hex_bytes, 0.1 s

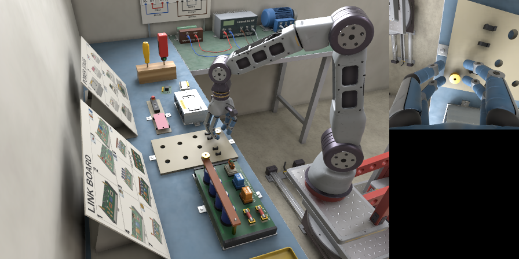R 97 692 868, 3 100 -6, -86 0 -52, 34, tips 18 -25 146, 18 25 146, -18 25 146, -18 -25 146. Base. Camera 715, 0 62 79, 100 0 0

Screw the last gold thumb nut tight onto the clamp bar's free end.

800800800800800800BA0800800800800800800800800800800800800800800800
